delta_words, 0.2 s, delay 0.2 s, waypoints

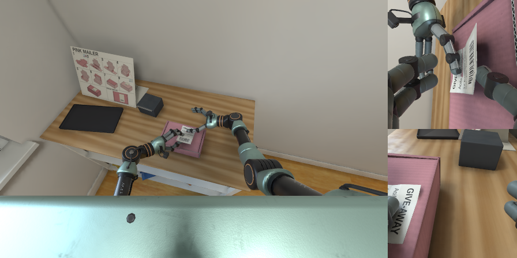R -12 677 453, -93 29 24, 21 -11 97, 111, tips 0 -65 146, 12 63 146, -12 63 147. L -71 645 326, 78 34 53, -12 91 -40, 38, tips 0 32 145, 12 -23 147, -12 -23 147. Base. Head 0 60. Camera 770, 0 86 50, 100 0 0

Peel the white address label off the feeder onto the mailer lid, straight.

R right 2 down 10 near 3 tipaway 2 tipright 2 close 9t500502500i500500500m500499500 L left 10 near 17 tipaway 0 close 18t500492499i500500500m500500500 B500500500
